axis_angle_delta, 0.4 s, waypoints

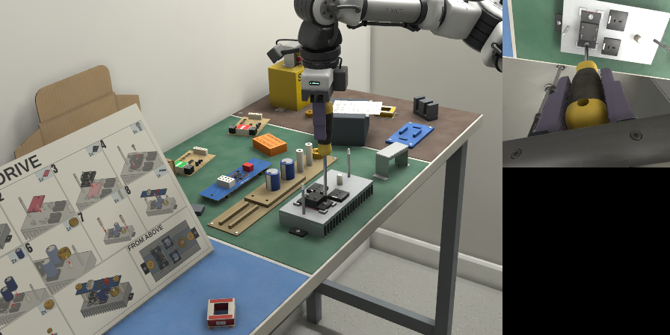R 605 214 200, 0 0 -100, 71 -71 0, 31. Base. Camera -306 831 697, 79 -41 -46, -49 -87 -7

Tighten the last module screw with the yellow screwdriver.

position: -0.2 0.1 0.0; rotation: 0.00 0.00 1.00 50.0; gripper: 2.2
